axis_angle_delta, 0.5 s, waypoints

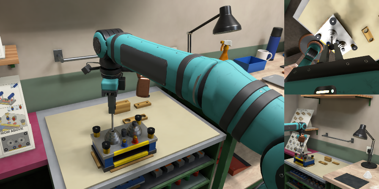R 485 -98 220, 0 0 -100, 64 -77 0, 17. Camera 8 333 601, 56 -69 -45, -77 -64 4

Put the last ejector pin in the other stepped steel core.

position: 0.0 0.1 -1.1; rotation: 0.11 0.57 -0.81 0.1; gripper: 0.0
